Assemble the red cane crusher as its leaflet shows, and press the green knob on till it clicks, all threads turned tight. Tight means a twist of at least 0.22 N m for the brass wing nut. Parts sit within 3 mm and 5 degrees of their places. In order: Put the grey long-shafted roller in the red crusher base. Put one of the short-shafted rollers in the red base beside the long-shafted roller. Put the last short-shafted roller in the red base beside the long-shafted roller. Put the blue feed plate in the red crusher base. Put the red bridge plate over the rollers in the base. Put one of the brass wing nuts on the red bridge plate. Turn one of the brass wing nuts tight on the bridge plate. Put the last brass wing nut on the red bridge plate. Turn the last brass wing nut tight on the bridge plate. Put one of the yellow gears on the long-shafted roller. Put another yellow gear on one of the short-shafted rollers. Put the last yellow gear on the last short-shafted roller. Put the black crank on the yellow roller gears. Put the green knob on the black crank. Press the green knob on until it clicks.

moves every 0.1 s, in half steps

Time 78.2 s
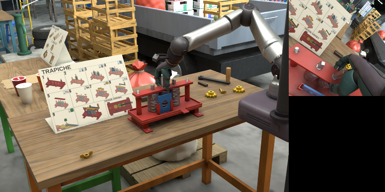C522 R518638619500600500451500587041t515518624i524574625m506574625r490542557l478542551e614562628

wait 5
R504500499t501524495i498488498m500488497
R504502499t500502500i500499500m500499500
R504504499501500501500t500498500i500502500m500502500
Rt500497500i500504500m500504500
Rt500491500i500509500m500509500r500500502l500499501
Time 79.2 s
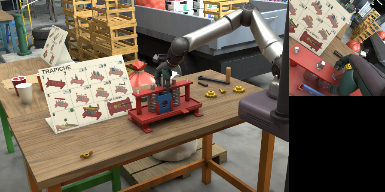C522 R518638619500600501451500587047t515515624i524577625m506577625r490542557l478542551e614562628

Rt500491500i500510500m500510500
Rt500495500i500505500m500505500r500498506l501498505
Rt500500499r500499504l500500504
Rt500502500l500499503
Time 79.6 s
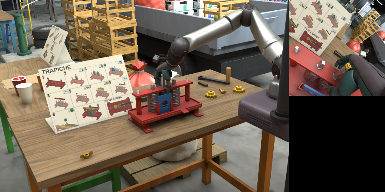C522 R518638619500600501451499587062t515508624i524585626m506585625r490541562l478540556e614562628

Rr500500502l500500502
hold
Rr500500502l501500502
Rr500500502
hold
R501494499r500500501l500500501
R501474499
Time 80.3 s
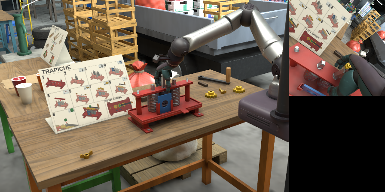C522 R518638619500600501451500587061t515509625i524585626m506585625r490541565l479539559e614562628

R501448499
R503430500
R504428499
R504448499
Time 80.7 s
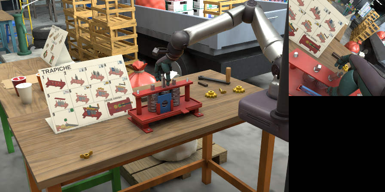C522 R518629619500600501451499587061t515509625i524585626m506585625r490541565l478539559e615558626

R503470500
hold
hold
hold
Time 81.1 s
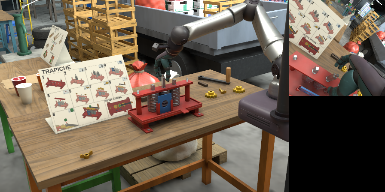C522 R518626619500600501451500587061t515509625i524585626m506585625r490541565l478539559e616556626

hold
Rt500499500i499502500m500496499
Rt500492501i497509501m499479490
Rt500485500i494516500m499465473
Rt500482498i494517498m500467459
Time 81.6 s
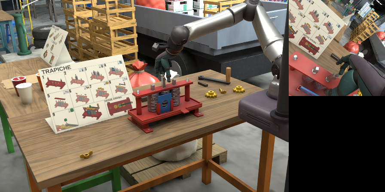C522 R518626619500600501451500587063t515500625i521595627m504561613r490541565l478539559e616556626

Rt500487498i495510497m502482466
Ri497504498m501494481
Rm500498493
Rm500500495
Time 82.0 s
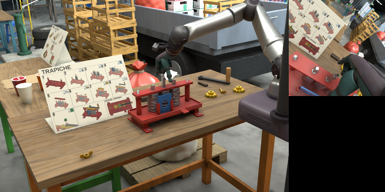C522 R518626619500600501451500587069t515488623i515601625m506543578r490541565l478539559e616556626

hold
Rm500501497
Rm500500499
hold
R501496499t500509501i500497500
R493484487499498501500t500517501i500489500e494504500
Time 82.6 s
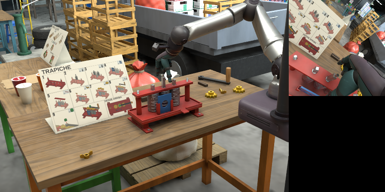C522 R518626619500600501451500587062t515493624i515597626m506544574r490541565l478539559e616556626

R479470473497498506500t500515501e483502497
R457470447494498508500t500513500i500494498
R435476424494498511500t500514500i500491499
R421492407494498511500t500513500i500487500
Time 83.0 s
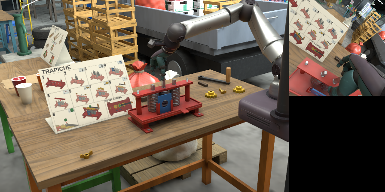C522 R510622610496600498449500586036t515512624i515585625m506544574r490541565l478539559e611556624

R414502400494496511500t500512500i500487500
R411512397493496513500t500501500i500497500e401524470
R411518397493496513500t501513498i501486498m500500498r500500499l501500499e402532467
R414524397493498513500t500502500i500496500m501500500r500499501l501500500e402536464
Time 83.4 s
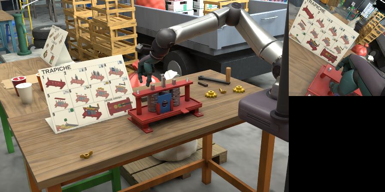C522 R495624594490599494448500585018t516524624i516570624m506544573r490541565l479539559e596559620

R414526397493498513500m500500501
R414530397491498514500t500513497i501487497m500500499r500500499l500500499
R414534400491496514500t499499500i499501500m499500500r500501500l500500501
R414538400493496513500t500496501i499504501l500500501
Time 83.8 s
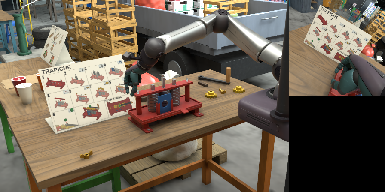C522 R482628579484598490447500585009t515530623i516564624m506543573r490540565l479539559e580564612

R415540401493496513500m500500501r500500501e415550441
R415544401493496513500e418556438
R417548402491496514500t500499500
R417552405491498514500
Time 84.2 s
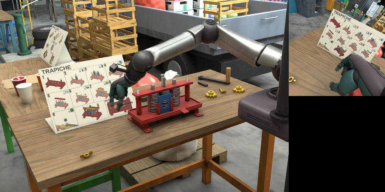C522 R466636561477596485445500583021t515522625i515572625m506543574r490540566l479539560e567573602

R418556407493498513500
R421562410493498513500
R424568412493496513500
R429576418491496514500
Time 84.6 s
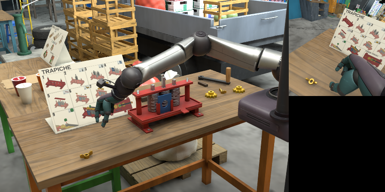C522 R452647546471594480444500583021t515522624i515572625m506543574r490540566l479539560e556582590

R435582427491496511500
R451580444493498510500e468574441
R467572463494498508500e479562459
R485548481
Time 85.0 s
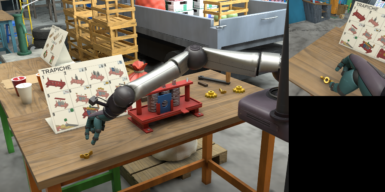C522 R444660537467591476442501582021t515522624i515572625m506543574r490540566l479539560e550593579

R493524493
hold
R503500500
hold
hold
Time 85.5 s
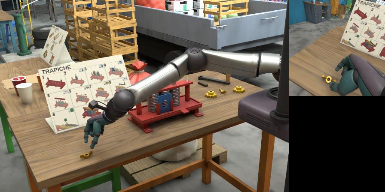C522 R443662537466591476442500582021t515522624i515572625m506543574r490540566l479539560e549595578

R499514496
R495530489500498503500
R490544484
R489546483
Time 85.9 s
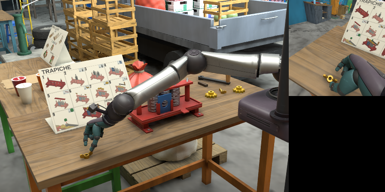C522 R442665536466591475442500581021t515522624i515572625m506543574r490540566l479539560e549598576

R490540487
R492534489
R496522493
hold
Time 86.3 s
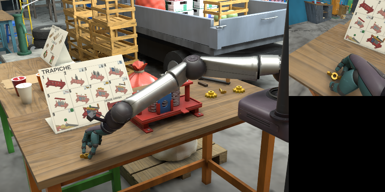C522 R440672533465590475441500581021t515522624i515572625m506543574r490540566l479539560e548602573

R501502499
Rt500505500i500495500
hold
Rt500505500i500495500
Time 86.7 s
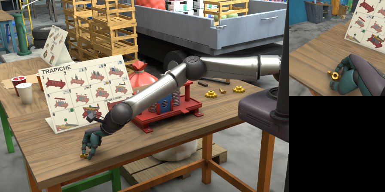C522 R440673533465590475441500581015t515525624i515568626m506543574r490540566l479539560e547602572

Rt500505500i500495500
Rt500504500i500495500
Rt499504500i500494500
Rt499504500i500494500
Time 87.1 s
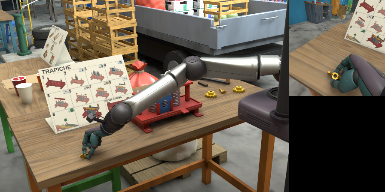C522 R440673533465590475441500581008t515530625i515563626m506543574r490540566l479539560e547602572

Rt500501500i500498500
Rt501510497i501490497m500500499r500500499l500500499
Rt502519494i503482493m500500497r500500497l500500497
Rt503525491i505476490l501500497
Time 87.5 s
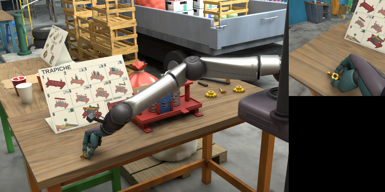C522 R440673533465590475441500581006t515531624i515561626m506544573r490540565l478539559e547602572

Ri504477490m500500497r500500497
Rt504525491i499476490m500500497r500500497l501501498
Rt508523492i495476489m500500497l501500498
Rt509524491i504475490m500500497r500500497l500500498
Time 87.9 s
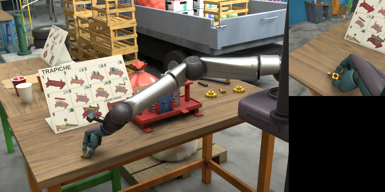C522 R440673533465590475441500581005t514532624i515561626m506544569r490540561l479540555e547602572

Rt506524491m500500497l500500498
Rt503525490i504476490m500500497r500501497l500500498
R503486500
R504464501m500500497r500501498l500501498
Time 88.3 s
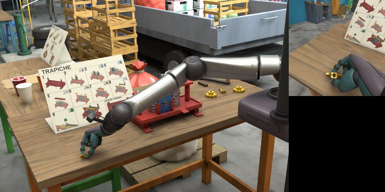C522 R440673533465590475441500581002t513534624i528559626m506544565r490541558l479540553e547602572

R514438514500502500500t507523491i493475488m500501498r500501498
R529418536t513520492i491475487m500501498
R546408559500504500500
R559406579t513525491i502477490r499501499l500501499e539434595
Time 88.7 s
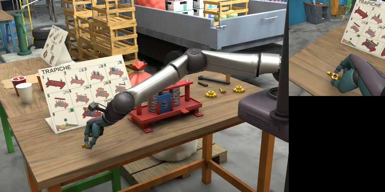C522 R443662538465590476442500582006t519531624i516559625m506545563r490542557l478541552e550594579

R569410589500504500500t504526490i504479491e551434601
R573416596e559442604
R576422599500504500500t499526490i500476489
R578426600500504500500t499525491i502477490r500501500
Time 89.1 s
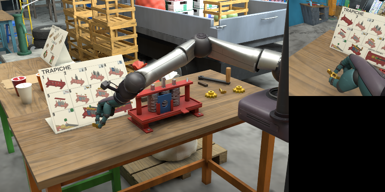C522 R452649551464590476444500583006t522532624i517560626m506545563r489542556l478542551e559584596

R579430602500504500500
R580434603501504499500
R582438605501504499500t497524491e592450578
R583442606e596458574
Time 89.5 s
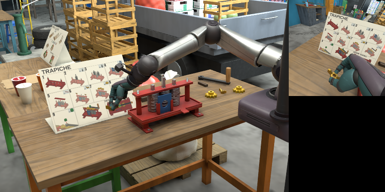C522 R466637569464590477446499584005t522532624i516560625m506545563r490543556l478542551e573574610

R583444609499504499500e602464571
R583448609500504500500e606464564
R583456609500504500500e608468557
R582468607500504500500t498524491e607474550
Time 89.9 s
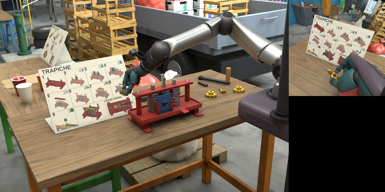C522 R479629587463590478448500585005t520532624i515561625m506545563r490543556l478542551e590568621

R572486595e591490543
R557508573500504500500
R537518544
hold
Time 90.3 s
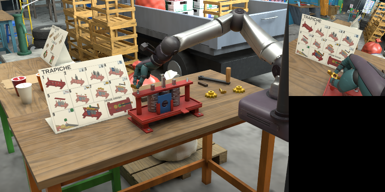C522 R489628600463590479450500586006t518532624i516561625m506545563r490543556l478542551e603567627

hold
R504502501
R503500500t499524491i504476490
hold
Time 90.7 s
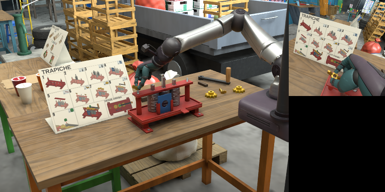C522 R490630602463590479450500587006t517532624i518561626m506545563r490543556l478542551e604567628

hold
R501498499503500497500t506523491i498476489
R501498499509502494500t511523492i497476489
R501500499510502493500
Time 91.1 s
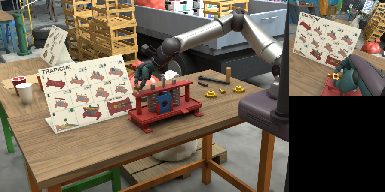C522 R490630602464591480450499587006t512532624i515560625m506545563r490543556l478542551e603567627

R501504499509502494500t509525491i504477491
R503508500
R503510500
R503510500t500524491i504476490
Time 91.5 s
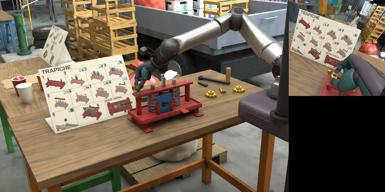C522 R490631602466593484451497587005t519532624i515561626m506545563r490543556l478542551e601566626

R503510497
R501510499i500475489
R500496500t507524491i493477489
Rt513524491
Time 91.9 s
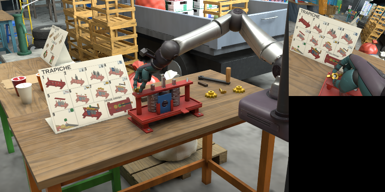C522 R490633602466593484451497587005t511532624i519560626m506545563r490543556l478542551e600567626

Ri501476490
Rt505525490i504478490
hold
Rt500525491i503476490
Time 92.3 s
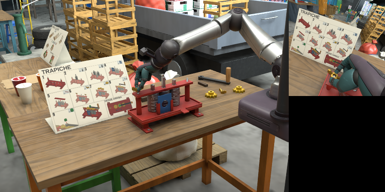C522 R490632602466593484451497587005t521532624i515561625m506545563r490543556l478542551e601566626

R501496499
R504494499501502504500t499523491
hold
R506498497503502506500
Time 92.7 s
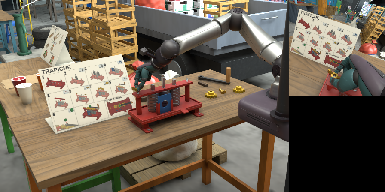C522 R490632602465592485451496587005t520533624i515562626m506545563r490543556l478542551e601566626

R504502499t499523491i505475489
R504506499
R503508500t498523491
R503510500
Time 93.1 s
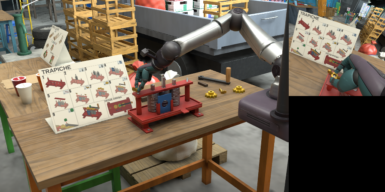C522 R490632602463592486452495587005t520532624i515561626m506545563r490543556l478542551e601566626

R503508500
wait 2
Rt499519493i504480492
Rt499507498i501492498
Rt500499500i500501500
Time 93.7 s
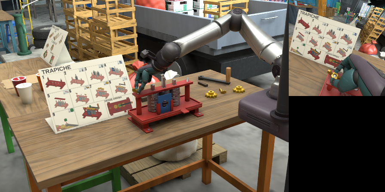C522 R490634602463592486452495587006t518532624i516561626m506545563r490543556l478542551e601566626

Rt500497500i499503500
Rt500496500i500504500
Rt498486500i499514500m500500502r500500503l500499501
Rt498488500i500512500m500499507r500498506l501498505
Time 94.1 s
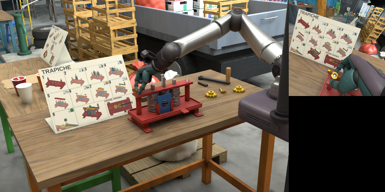C522 R490634602464592486452495588016t518525624i515568626m506545563r490543557l478542551e601567626

Rt498493500i500507500m500499509r500499503l500499504
Rt498499500m500499507r500498505l501498504
Rm500500504r500499504l501499504
Rt499500500m500500502r500499504l501499504
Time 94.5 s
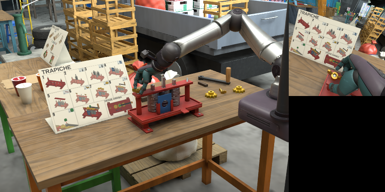C522 R490634602464592486452495587026t515518624i515576626m506543572r490541563l479539557e601567626

Rm500500502l500500502
Rr500500502l500500501
R501498499503500492500
R500496497506500483500
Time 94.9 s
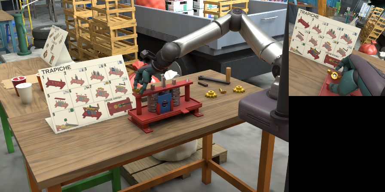C522 R490634602465593486452495587026t515518624i515576626m506543574r490541566l478539559e601566626

R497496497512500472500
R496496496516498465500
R496496496518498461500
R496496496516498459500
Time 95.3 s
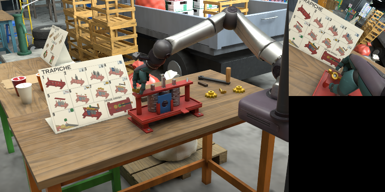C522 R490634602484598494450497587026t515518624i515576626m506543574r490541566l478539559e593563621

R496496496515500463500
R499496496512500472500
R500498497507500482500
hold
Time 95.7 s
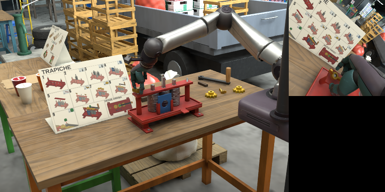C522 R490634602499600500450500587026t515518624i515576626m506543574r490541566l478539559e586562615

R503498500
hold
hold
R523490495e513496507
R543482489e528486512
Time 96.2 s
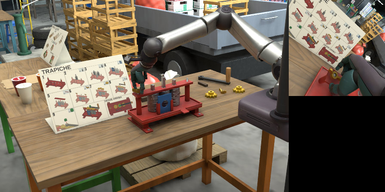C522 R491633601500600500450500587026t515518624i515576626m506543574r490541566l478539559e585562615

R555482480
R551488470
R535494455
R516498448
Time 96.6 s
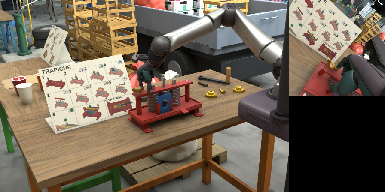C522 R498631597500600500450500587027t515518624i515579626m506543574r490541566l478539559e590559616

R497500445i500497499
R478500449i500495499
R462500464
R452498482i501496500
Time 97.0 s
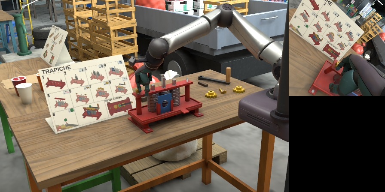C522 R494632589500600500450500587025t515518624i514575625m506543574r490541566l478539559e585559612

R450498506i501497500
R454498525
R468500542i501501500
R486500552e505516514
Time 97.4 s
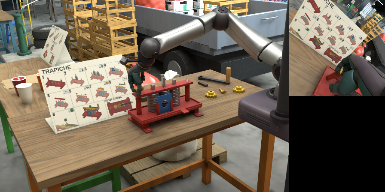C522 R487632592500600500450500587024t515518624i515571625m506543574r490541566l478539559e580561610

R509500555i500504500e521510524
R527500549
R546498533i499505501
R555498516i499505501
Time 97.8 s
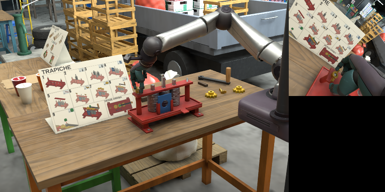C522 R491632600500600500450500586025t515518624i516574625m506543574r490541566l478539559e585562614

R557498495
R551498475i499502500
R536498457
R521500447i499497500
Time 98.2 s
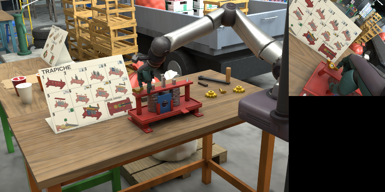C522 R498632597500600500450500587028t515518624i515581626m506543574r490541566l478539559e590559616

R498500443i500496499
R480500450i500494499
R461498463i501493499
R451498481i501494500
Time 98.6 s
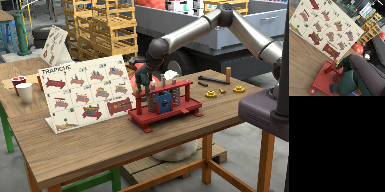C522 R494632589500600500450500587026t515518624i514575625m506543574r490541566l478539559e585559612

R449498502
R453500523i501498500e473526495
R468500542i501500500
R486500552i501502501
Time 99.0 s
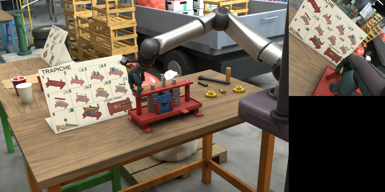C522 R487632593500600500450500587023t515518624i515571625m506543574r490541566l478539559e580562611

R508498554i500503501
R527498549i500505501
R543498533
R553498518i499505500
